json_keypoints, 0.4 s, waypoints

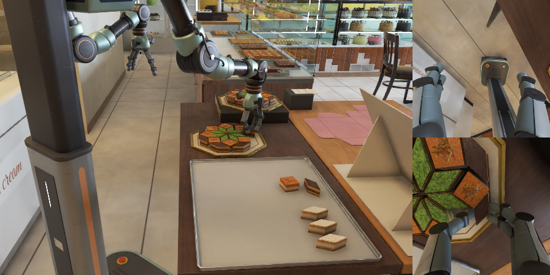R 508 -294 35, 0 0 -100, 99 -13 0, 23, tips 0 -20 146, 12 21 147, -12 18 146. L 436 219 202, 0 0 -100, 0 -100 0, 126, tips 0 75 145, 12 -74 147, -12 -74 147. Base. Camera -583 -900 546, 73 55 -41, 60 -80 1
{"right": {"points": [507.3, -294.9, 154.6, 486.3, -291.7, 34.5, 528.7, -297.2, 34.6], "thumb": [0.0, -20.4, 145.9], "index": [11.5, 20.9, 146.8], "middle": [-11.5, 18.1, 146.1]}, "left": {"points": [436.6, 219.0, 322.0, 436.3, 145.9, 202.0, 436.3, 292.0, 202.0], "thumb": [0.0, 75.1, 145.4], "index": [11.5, -74.1, 146.5], "middle": [-11.5, -74.1, 146.5]}, "base": [0.0, 0.0, 0.000]}

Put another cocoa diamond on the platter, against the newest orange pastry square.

{"right": {"points": [508.4, -295.7, 152.9, 489.2, -292.6, 32.9, 527.8, -297.6, 32.9], "thumb": [0.0, -18.3, 145.4], "index": [11.5, 17.0, 145.8], "middle": [-11.5, 18.2, 146.0]}, "left": {"points": [436.9, 219.0, 322.0, 436.8, 145.9, 202.0, 436.8, 292.0, 202.0]}}
